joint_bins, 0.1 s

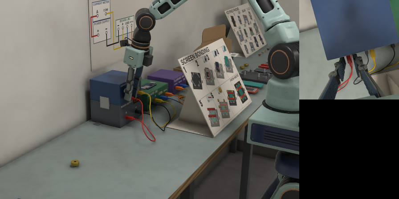R joints 28 37 44 103 -41 43 37, 575 41 129, 21 0 -98, -1 -100 0, 25. Torso joints 394. Base. Camera -245 1341 659, 47 -82 -34, -87 -50 0

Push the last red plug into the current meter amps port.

129 125 130 129 130 129 127 46 128 128 128 128
